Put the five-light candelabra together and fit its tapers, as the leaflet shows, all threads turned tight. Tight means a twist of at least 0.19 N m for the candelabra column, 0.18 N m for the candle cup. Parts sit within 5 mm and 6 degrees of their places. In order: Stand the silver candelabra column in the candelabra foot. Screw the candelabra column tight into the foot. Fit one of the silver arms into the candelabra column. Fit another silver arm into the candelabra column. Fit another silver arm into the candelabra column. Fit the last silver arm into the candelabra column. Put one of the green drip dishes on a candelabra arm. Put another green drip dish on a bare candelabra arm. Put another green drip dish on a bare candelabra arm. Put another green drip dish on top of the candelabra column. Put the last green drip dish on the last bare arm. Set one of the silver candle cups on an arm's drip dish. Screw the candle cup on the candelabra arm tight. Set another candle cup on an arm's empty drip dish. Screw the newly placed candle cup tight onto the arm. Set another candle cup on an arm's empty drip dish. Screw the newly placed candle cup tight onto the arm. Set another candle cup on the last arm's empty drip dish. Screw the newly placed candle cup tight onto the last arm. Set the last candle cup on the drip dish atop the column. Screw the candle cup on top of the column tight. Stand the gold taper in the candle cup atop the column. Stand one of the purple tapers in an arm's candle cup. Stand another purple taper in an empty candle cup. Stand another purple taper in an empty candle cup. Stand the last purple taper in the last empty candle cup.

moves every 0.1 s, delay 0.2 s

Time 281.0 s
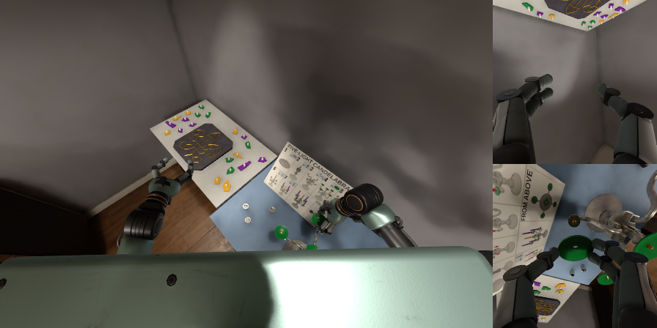C557 R573670291486599500469496405045t500469645i512533647m488528646e610611217 L437629331506525597402483510068t500543646i512459647m488458647e424620195

hold
hold
R508501498500500506500
R516503495499500511500
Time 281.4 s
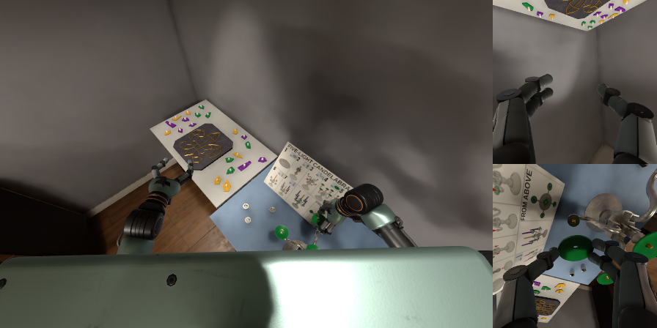C557 R573670291486599500469496405045t500469645i512533647m488528646e610611217 L437629331506525597402483510068t500543646i512459647m488458647e424620196

R520505494498500513500
R520507494499501513500
R514508497500501510500
R506507498
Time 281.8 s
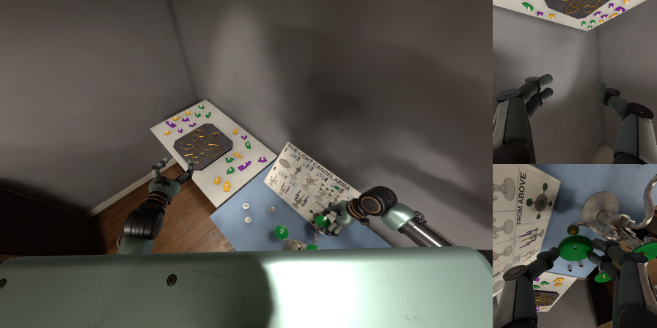C557 R579672290472596499470490405045t500469645i512533647m488528646e625594221 L437629331506525597402483510068t500543646i512459647m488458647e424620196

R500504499500500502500
R499502498
R500501499
hold
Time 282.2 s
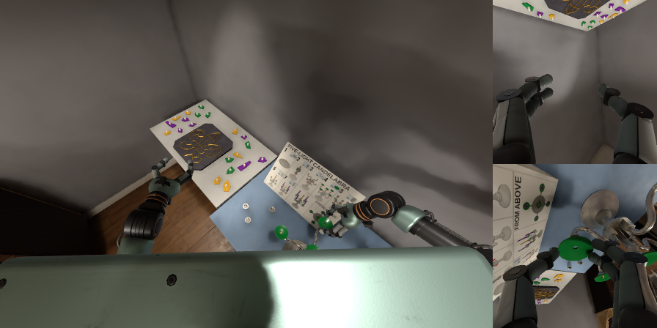C557 R582674289465594499470488405045t500469645i512532647m488528646e630586223 L437629331506525597402483510068t500543646i512459647m488458647e424620196

hold
hold
hold
hold
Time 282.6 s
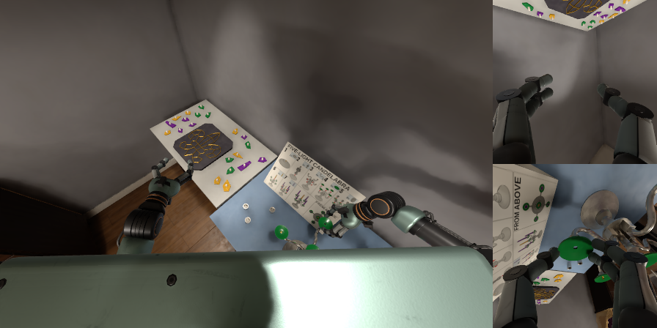C557 R582675289466594499470488405045t500469645i512532647m488528646e630587223 L437629331506525597402483510068t500543646i512459647m488458647e424620196

hold
R498499499
hold
R499499500
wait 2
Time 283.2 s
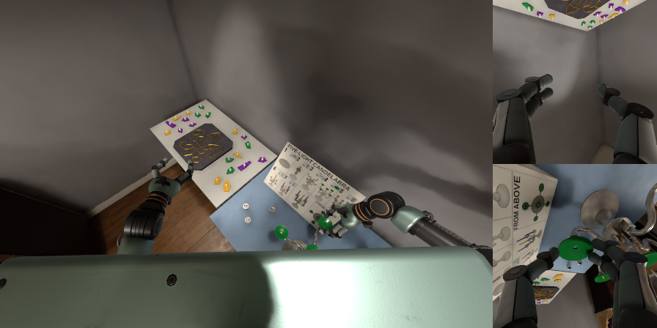C557 R581675289466594499470488405045t500469645i512532647m488528646e630587223 L437629331506525597402483510068t500543646i512459647m488458647e424620196

hold
R500500499
R500501499
R500502499
R499502499
R499503499
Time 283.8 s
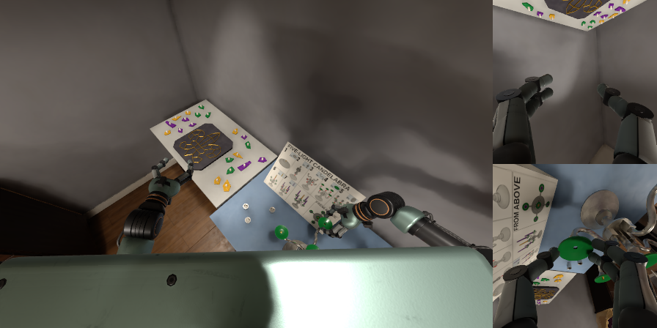C557 R582675289466594499470488405045t500469645i512532647m488528646e629587223 L437629331506525597402483510068t500543646i512459647m488458647e424620196

R499503499
R499504499
R499504500
R499504500
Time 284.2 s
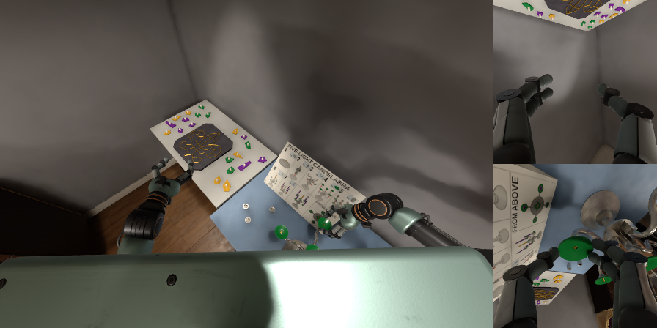C557 R581677289465594499470488405045t500469645i512532647m488528646e628590222 L437629331506525597402483510068t500543646i512459647m488458647e424620196

R500503499
hold
R499500499
hold
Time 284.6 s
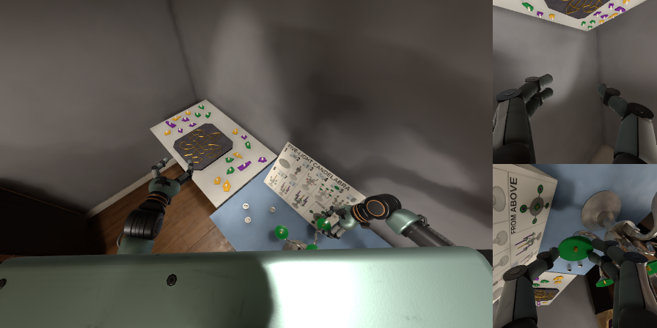C557 R582678289465594499470488405045t500469645i512532647m488528646e626593220 L437629331506525597402483510068t500543646i512459647m488458647e424620196

R499500500
hold
hold
Rt500507499i500492499m500496500
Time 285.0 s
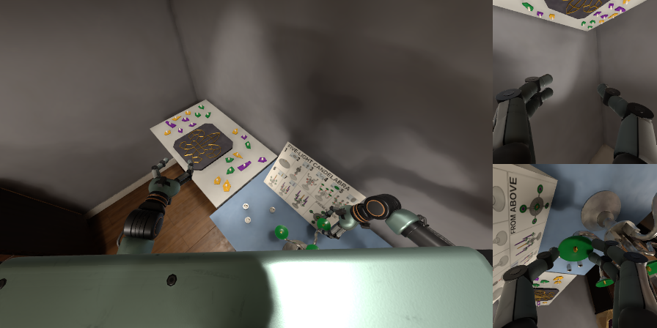C557 R581679289465594499470488405045t500469645i512532647m488528646e626593220 L437629331506525597402483510068t500543646i512459647m488458647e424620196

Rt500501500i500499500m500499500
Rt500499500i500501500m500501500
Rt500497500i500502500m500503500
Rt500496500i500503500m500505500
Rt500493500i500507500m500510500
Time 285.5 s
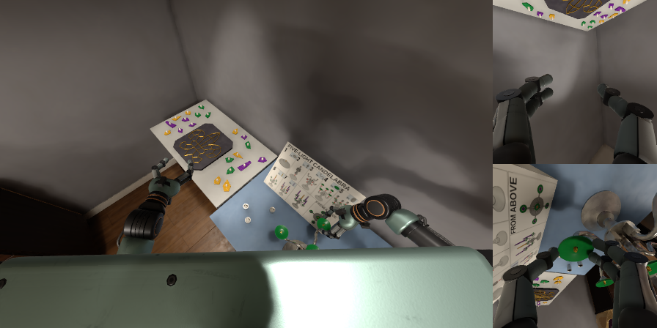C557 R582679289465594499470488405047t500467645i512534647m488529646e626593220 L437629331506525597402483510068t500543646i512459647m488458647e424620196

Rt500492500i500508500m500511500
Ri500505500
hold
hold
